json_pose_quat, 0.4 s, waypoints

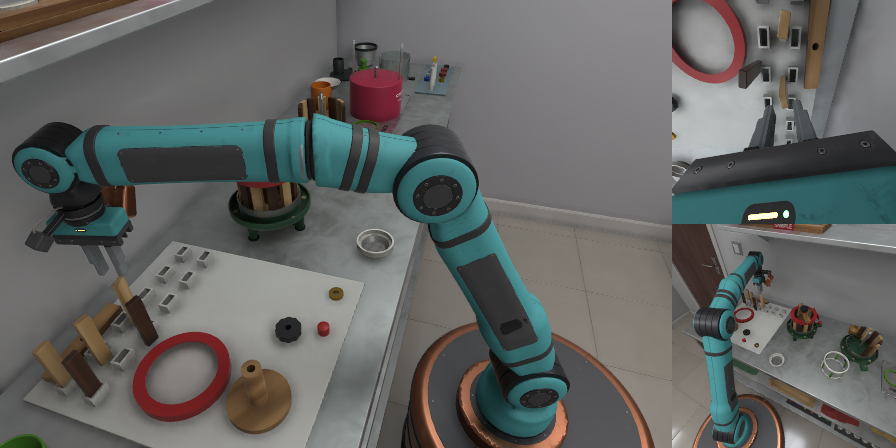R 866 -209 979, 0 0 -100, 95 -31 0, 25. Base. Camera 600 414 1499, -18 -76 -62, -97 25 -2
{"arm": {"position": [0.866, -0.209, 0.979], "rotation": [0.000, -0.810, -0.587, 0.000], "gripper": 0.025}, "base": [0.000, 0.000, 0.000]}

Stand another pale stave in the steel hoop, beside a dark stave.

{"arm": {"position": [0.866, -0.208, 0.933], "rotation": [0.001, -0.804, -0.595, -0.001]}, "base": [0.000, 0.000, 0.001]}
